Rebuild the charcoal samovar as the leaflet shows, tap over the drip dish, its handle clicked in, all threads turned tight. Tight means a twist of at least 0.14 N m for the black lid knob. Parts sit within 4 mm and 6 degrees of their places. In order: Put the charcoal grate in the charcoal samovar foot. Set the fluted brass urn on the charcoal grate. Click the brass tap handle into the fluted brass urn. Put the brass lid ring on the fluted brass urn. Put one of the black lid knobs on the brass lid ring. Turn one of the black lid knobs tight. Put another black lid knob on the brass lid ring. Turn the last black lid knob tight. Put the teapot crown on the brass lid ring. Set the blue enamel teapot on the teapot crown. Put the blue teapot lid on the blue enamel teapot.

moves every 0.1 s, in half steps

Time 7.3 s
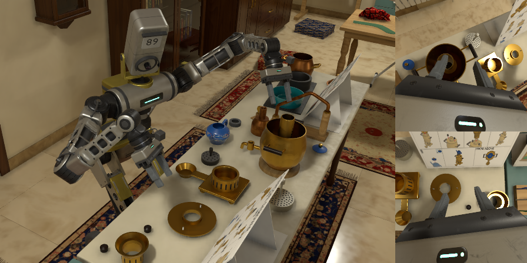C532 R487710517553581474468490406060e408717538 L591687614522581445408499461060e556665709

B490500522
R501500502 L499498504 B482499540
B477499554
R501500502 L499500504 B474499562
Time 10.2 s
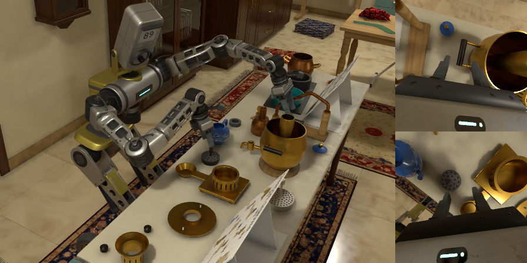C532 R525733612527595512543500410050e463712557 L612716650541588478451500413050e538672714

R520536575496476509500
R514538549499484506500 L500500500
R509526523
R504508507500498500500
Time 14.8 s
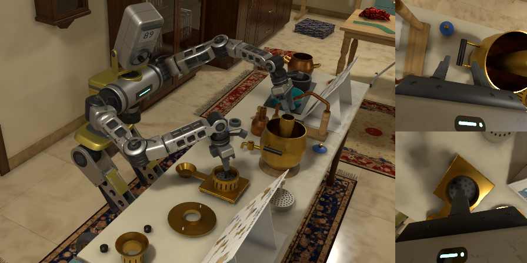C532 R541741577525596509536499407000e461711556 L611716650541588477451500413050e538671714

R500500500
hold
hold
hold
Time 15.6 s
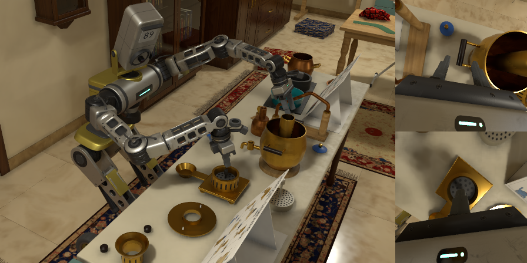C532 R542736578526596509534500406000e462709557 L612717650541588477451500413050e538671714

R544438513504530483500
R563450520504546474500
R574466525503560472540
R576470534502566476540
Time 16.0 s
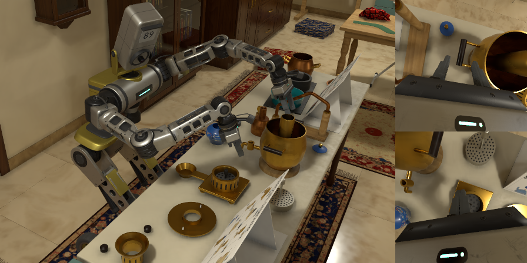C532 R556726582544590499498500400015e467705561 L611717650541588478451501413050e538671714

R574464541499568479540
R574462543495562478520
R574464541491552477500
R566476531492536482500
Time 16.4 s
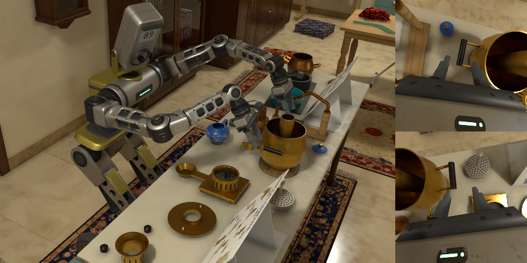C532 R572718591552582476457500410050e479698576 L612717650541588477451501413050e538671714

R551490517493522486500
R530500505
R510500501497502497500
hold
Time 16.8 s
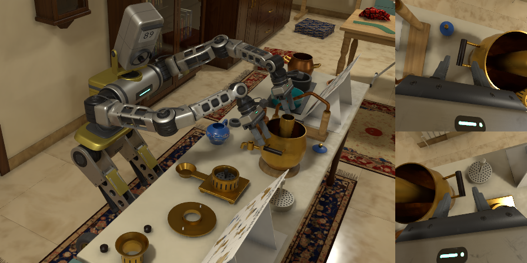C532 R577718592553579470451500413050e484696584 L612717650541588477451500413050e538671714

hold
R512518493500500500484 L507518496500500500485
R524534487 L515538491
R531546485 L522550487
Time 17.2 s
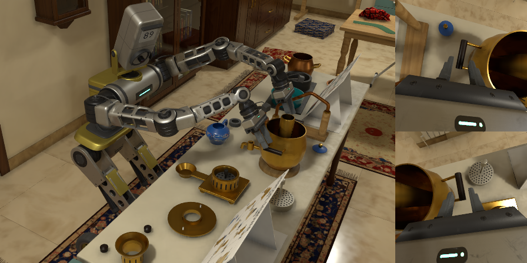C532 R580722590553579470451500413034e484697585 L614722649541588478451500413035e539673712

R531544485 L524548487
R524534487500498498500 L518536492
R517522492 L512524495
R505510495500500500500 L505510497
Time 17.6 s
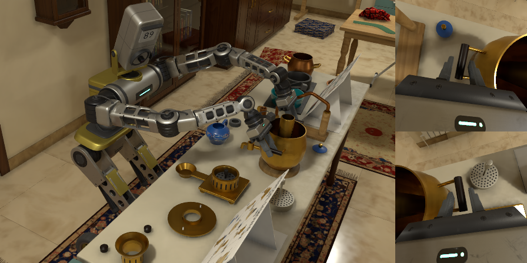C532 R585729588554579470452500412034e486700589 L617729647541588477451500413035e541678708

hold
hold
R500498500500500500466 L500500500500498500465
hold
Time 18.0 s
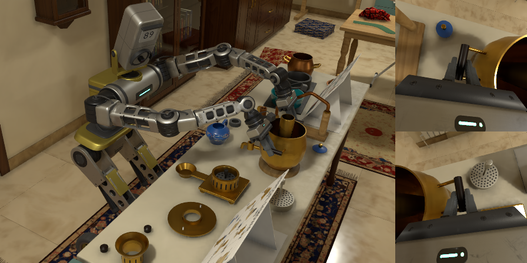C532 R585729588554579470452500412018e486700589 L617729647541588478452500412018e541679708

hold
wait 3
R500482500 L500482500
R499462498 L498462500
R487434493 L489432493
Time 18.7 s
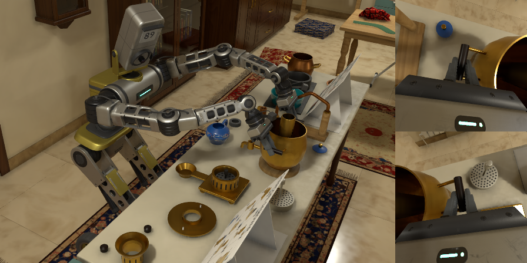C532 R585727588553580471452500412018e486698590 L617727647540589478452500412018e541678708

R473418485 L475416485
R453422472 L455420472
R440438460 L441438463
R431454454 L433454454
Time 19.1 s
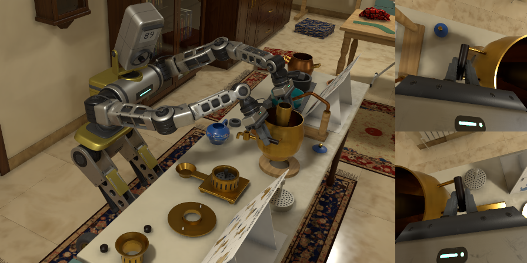C532 R577713582554579470452500413018e481693581 L609713642541589478452501412018e537670707

R427464453 L429464453
R425472452e452512430 L427470453e479464493
R425476452 L427474453e478466488
R424478450 L425478452e479470484
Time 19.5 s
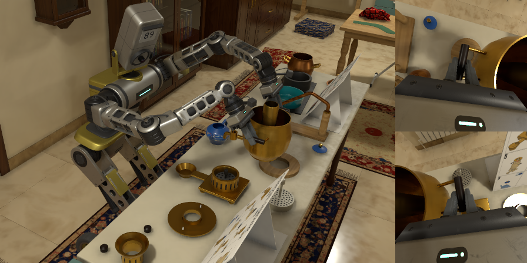C532 R562707572554579470451500413018e471695565 L594707631541589478452501412018e533663704

R423482452 L425480452e478474482
R423482452 L425482452e477474478
R424486450 L426484450e478476474
R424488450 L426486450e478478472
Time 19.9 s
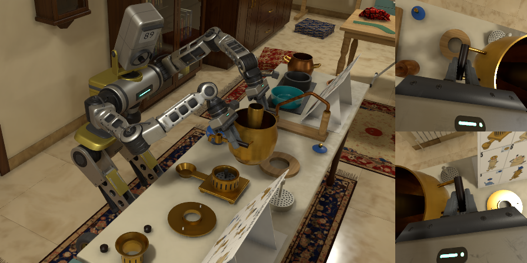C532 R548705562554579470452500413018e458697554 L580705622541589478452501412018e528658700

R423490452 L426488450e477480469
R425490452 L427490453e475482469
R429492455 L433492456e475484467
R441494464 L445492464e478488472
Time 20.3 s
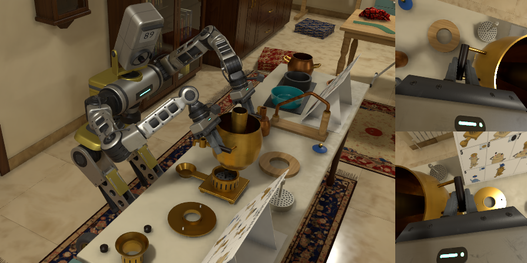C532 R530704551554579470451500413018e444700546 L563704610541589478452501413018e523654692

R457494475 L459492473e485492480
R476494488 L478494488e490496489
Le496496499
hold
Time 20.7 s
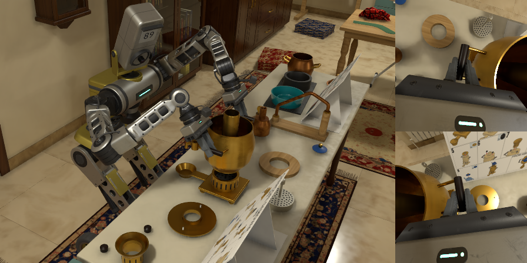C532 R525704547554579470451500413018e438701544 L557704606541589478452501413018e521654689

hold
R497516503 L497512503
R497534503500498500500 L495532505
R497536503 L495534505
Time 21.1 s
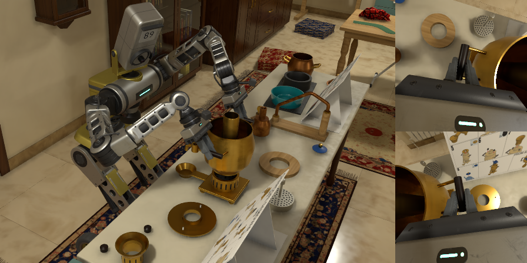C532 R525708547554579470452500412018e437703543 L557708607541588478452501412018e522654690

R498522501 L497522503
R497512503 L497512503
R498510501 L499510504
R498508501 L498506501
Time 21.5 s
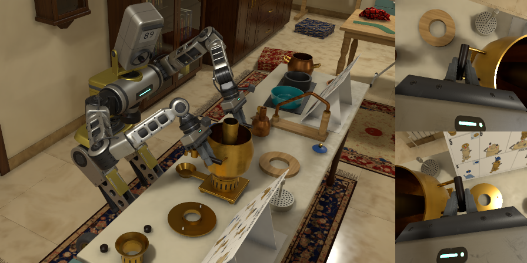C532 R525713547554579470452500412018e435705543 L557713607541589478452501412018e523655690

R496504501 L498504501
R496500501
hold
L498498501500498500500
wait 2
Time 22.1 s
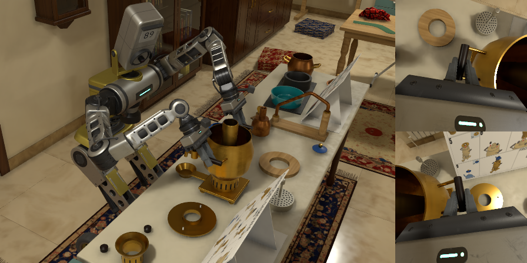C532 R525714547554578470452500412018e435705543 L557714607541588478452501412018e523655690

R498504500501500502526 L500504500500500500526
hold
hold
L500502502500498500500
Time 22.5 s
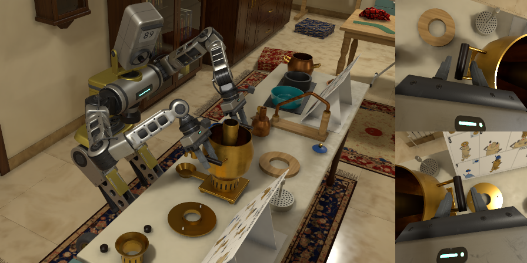C532 R525714547554579471452500412044e435705543 L557714607541588478452500412044e523656690

R500504502500500500500
R500502500 L500500500
hold
R500500500
hold
R498498501 L498496500
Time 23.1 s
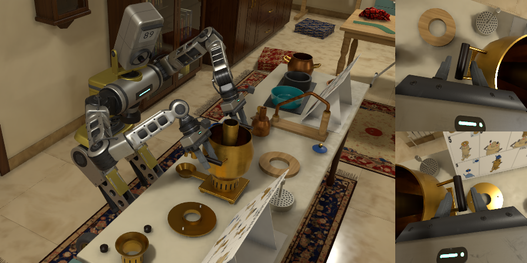C532 R525715547554579471452500412044e435706543 L557714607541588478453501412044e523655690

R491488504 L491480504
R483474508 L483462510
R476464515 L475446518
R472458514500498502540 L476442531500496500500
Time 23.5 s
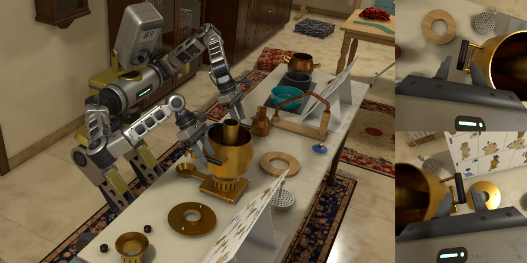C532 R521709549554579471452500412044e434704543 L553706610542588478453500412044e521652692

R473450508505488514540 L491462562498486500500
R477444502511478523537 L510490593498476500522e490474574
R483446504510474525500e518450509 L526516610500472500500e495484579
R484456504509476521500e510450509 L530528609500470500500e510504577
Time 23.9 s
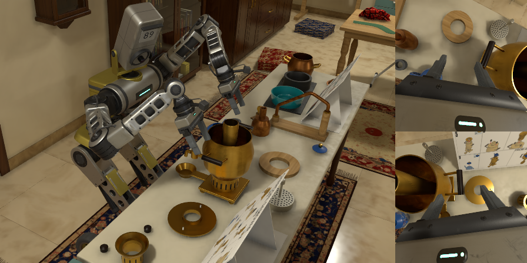C532 R516698550545588483466500406085e437696544 L555705629545588485469500405066e519647707

R489472503505486512500 L535536606500470500500e524522576
L535540606502470500500e530534576
L533542605502470500500e532544576
L531538607501470502500e524546578
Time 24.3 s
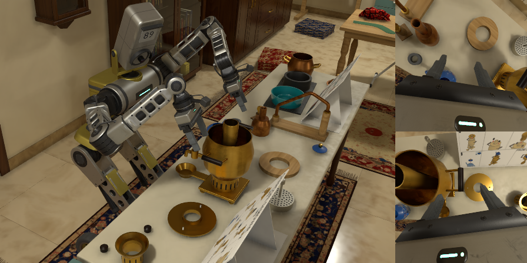C532 R515695551543590487470500405085e437692545 L563713652548588495490500400066e525654724

L528534608501470502500e517550579
L528532608501468502500e513554578
L528532608501466504500e510562575
L531530607500466506500e503560569
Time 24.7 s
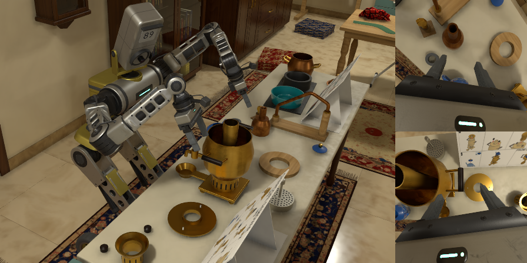C532 R515696551543589487470500405085e437692545 L569720676545589506514500401066e528666740

L537528606501464504500e501560562
L544528604499460504500
L549532601500458502500
L554536596500460502500e496546532
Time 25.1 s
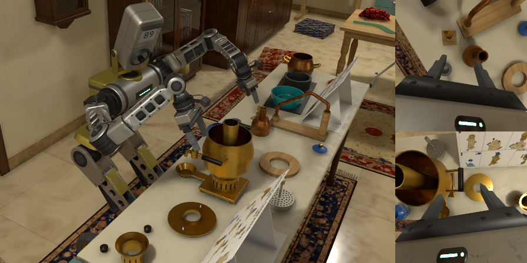C532 R515695551543589487470500405085e437692545 L579727698539590518542500409066e528677753

L556546588500462502500e500544523
L554554580502466500500e502536515
L541556558502476499500e503534511
L526552535500486498500e505530505
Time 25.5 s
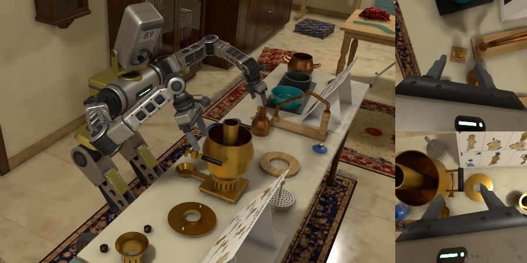C532 R515695551543589487470500405085e437692545 L589738713533591526561500421066e528686756

L515530516500494500500
hold
L500500498
hold
hold
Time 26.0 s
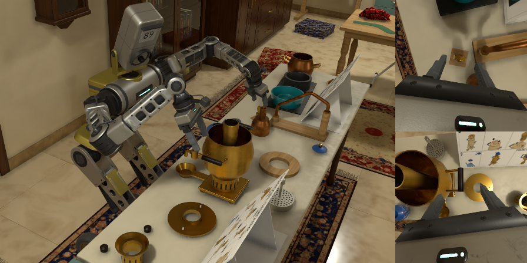C532 R515695551543589487470500405085e437692545 L590741714533591526562500422066e528688757

hold
L503518505500500498486
L508538510
L512552511
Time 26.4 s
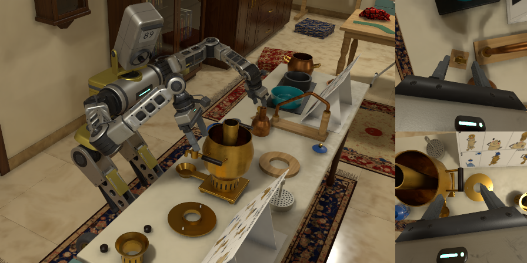C532 R515695551543589487470500405085e437692545 L591746715533590527562500422052e528689757

L512554509
L509542506
L505526505e501518502
L501512502498500500500
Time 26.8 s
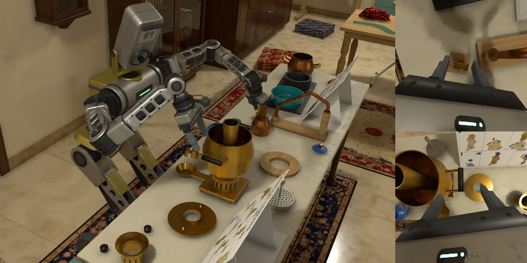C532 R515696551543589487470500405085e437692545 L593754716534590527562500422052e529693757

hold
hold
L500498498500500500460
L500500500500500500460
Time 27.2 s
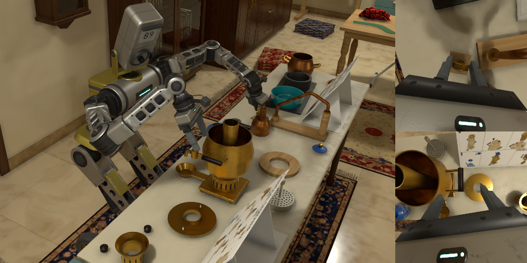C532 R515695551543589487470500405085e437692545 L593754716534591526562500422036e529694757

L500500500500500500460
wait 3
R500498500 L500496500
R500488500e500486500 L500488500e500488498
R500476500e500474500 L500476500e500474498
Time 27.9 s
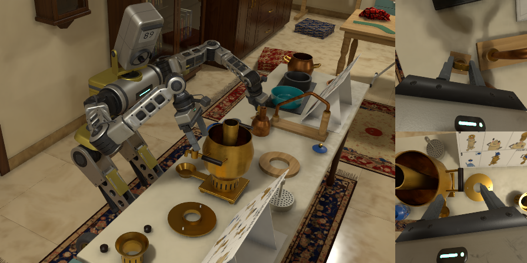C532 R515695551543590487470500405085e437691545 L593753716533591526562500422035e529693757

R500464500e500464500 L500464500e500466500
R500456500e502458500 L500454500e500462500
R500452500e504454501 L500450500e500458500
R500454500e502454500 L500452500e500456500
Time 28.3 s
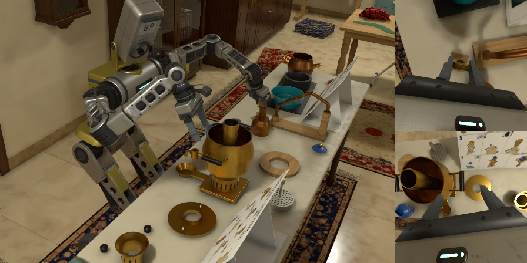C532 R515685551543589487470500405085e438682545 L593743716534591526562499422035e529684757

R500454500e502454500 L500454500e500456500
R500456500e500456500 L500456500e500456498
R500458500e500458500 L500458500e500458500
R500458500e500458500 L500458500e500458500
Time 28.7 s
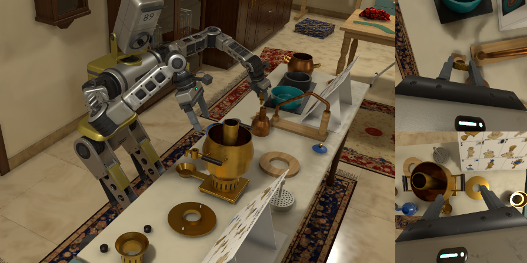C532 R515676551543589487470500405085e438673545 L593734716534591526562499422035e529675757

R500458500e500458500 L500458500e500456500
R500458500e500458500 L500458500e500458500
R500460500e500460500 L500458500e500460500
R500460500e500460500 L500460500e500460500
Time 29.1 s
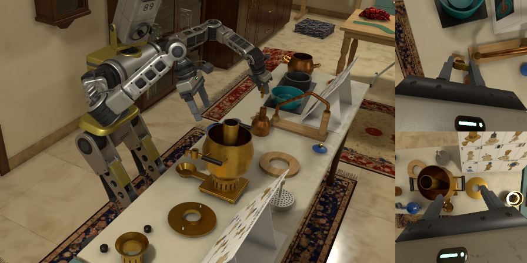C532 R515667551543589487470500405085e438664545 L593725716534591526562499422035e529666757

R500460500e500460500 L500460500e500460500
R500462500e500460500 L500460500e500460498
R500464500e500464500 L500464500e500462500
R500464500e500464500 L500464500e500462500
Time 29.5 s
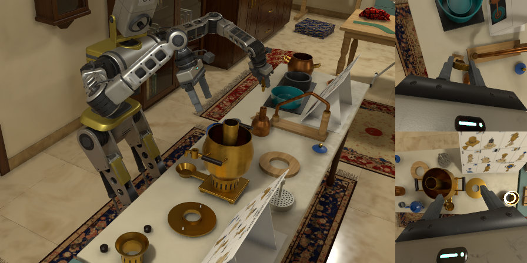C532 R515658551543589487470500405085e438655545 L593717716533591526562500422035e529658757

R500468500e498466500 L500466500e500464500
R500478500e497472497 L500476500e502468499
R498490500e497484497 L500488500e502480499
hold
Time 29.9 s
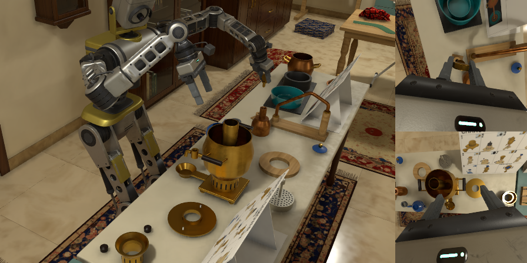C532 R515653551543589487470500405085e437650545 L593712716534591526562500422035e529651757

R500500500
hold
hold
R516514512500498502500e503492503 L485498478500506500500
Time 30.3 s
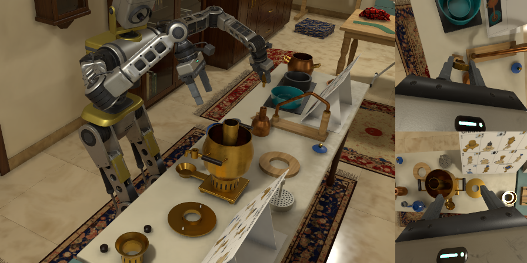C532 R515653551543589487470500405085e437650545 L593712716534591526562499422035e529651757

R534534527500496502500e513494505 L470498455502512500500
R547552543502496507500 L455498433502520500500
R553564552503496511500 L445500416500524500500
R555568559504494516500 L439502408500526500500
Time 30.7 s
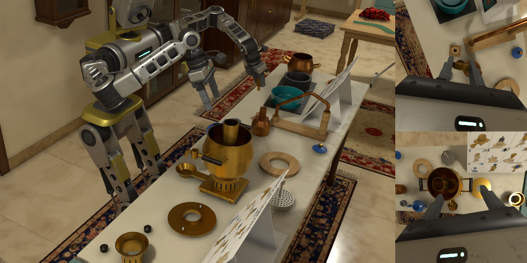C532 R523662557539591489472500404085e444650547 L586711706536590523553500415035e531650754

R552566565506494518500 L437500408500528500500
R553562569504488517500 L437500408500528500500e523482456
R551558568503484513500 L437500408500526500500e525478449
R541554550502486509500 L439500406500526500500e526478438
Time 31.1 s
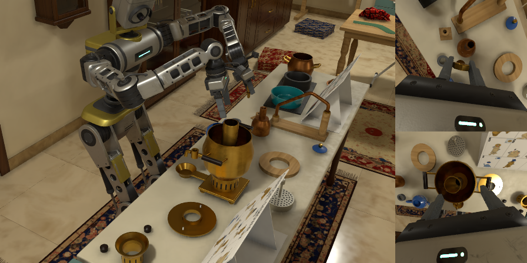C532 R536677573527596495481500402085e458653554 L570712683541590515533500406035e536647745

R528550530501492504500 L439500406500528502500e524484436
R514530512 L437500406500528502500e522484427
R503510505 L437502406500526502500e521486423
L437502406500526500500e518488414
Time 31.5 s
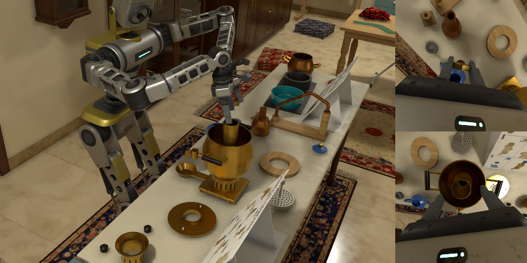C532 R539684577525597496484500401085e462656556 L559712666543590507516501401035e541643729

L440502404500526500500e514492413
L440504404500526502500e508494411
L439504406498526501500e502496412
L439504406498526500500e496500410
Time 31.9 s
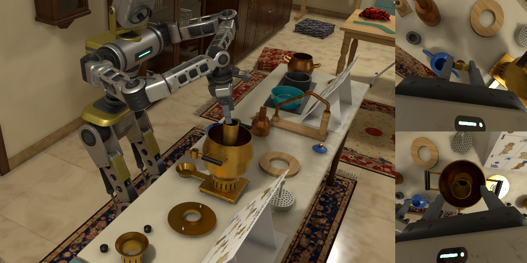C532 R539684577526597496484500401085e462656556 L544713643543590498494500400035e543642709

L439506406500526500500e490504407
L437508406500526502500e486506410
L437508406500526502500e479510410
L437510408500526500500e474512413
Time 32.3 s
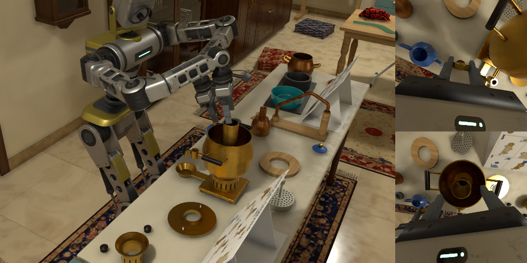C532 R539684577526597496484500401085e462656556 L530715623541591490475501403035e539643689

L437508408498526500500e468510416
L437508408498526500500
L440510411500524500500
L451508426500520500500
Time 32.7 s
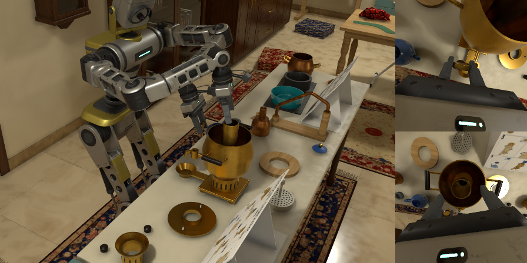C532 R539684577526597496484500401085e462656556 L516717603539591483458501409035e532646671

L464504448498514501500
L482500473498508501500
hold
hold
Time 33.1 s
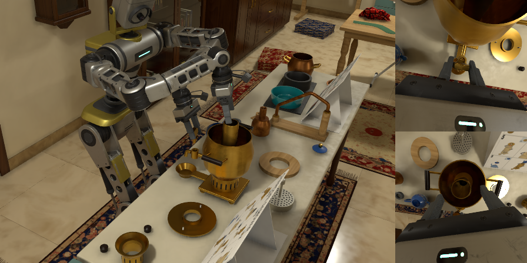C532 R539684577526597496484500401085e462656556 L512717596537591480451500413035e528648666

hold
R504520499500500500488 L504510491
R506542500 L506520483500502500500
R509556498 L506522485
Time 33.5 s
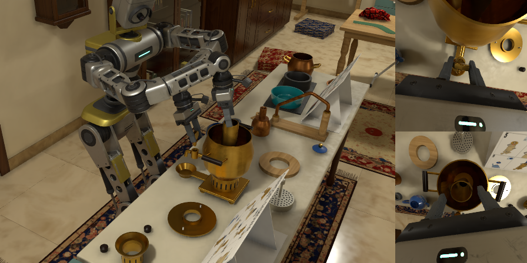C532 R540690577525597496484500401073e462658556 L512720594536591480451500413035e528650665

R507554498 L504518491
R504542499 L503520497498500500500
R504526501500500500460 L500524500
R502512500500498500460 L500530500
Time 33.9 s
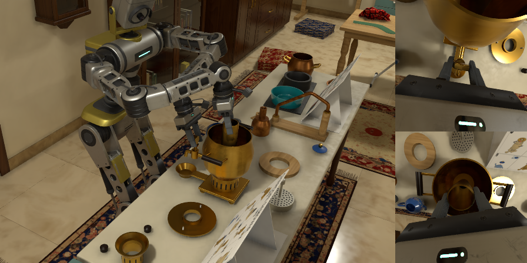C532 R541697577526597496484500401055e461662556 L513725593537591479451499413035e527652664

R500508500500500500490 L500532500
R500508500500500500490 L502528500
R500508500500500500490 L502516500
hold
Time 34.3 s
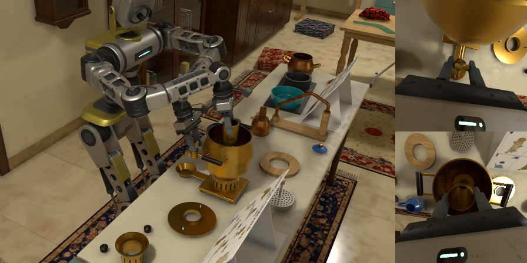C532 R541697577526596496484500401055e461662556 L513729593537590478451499413035e527655663

hold
L502510500
L502516500
L502520500
R502508499 L502524500
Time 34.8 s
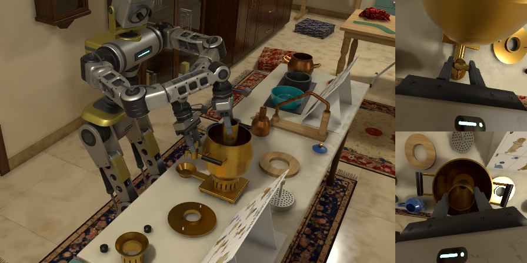C532 R541697577527596496484500401055e461663556 L512730593537590478451499413035e527656663

L502522500502500500500
hold
hold
L504514501
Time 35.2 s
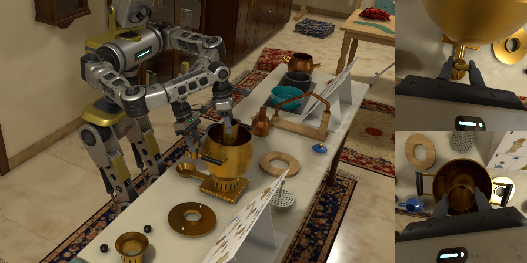C532 R541697577527596496484500401055e461663556 L512730593538590478451499413035e527656663

L504506501
L502502500
L501498502
hold
L502496500
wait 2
L502498500
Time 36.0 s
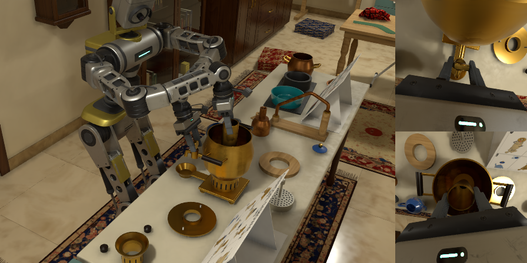C532 R541697577526596496484500401055e461662556 L513730593537590478450499413035e527656663

R500508500500498502530 L502502500500500500523
hold
hold
hold
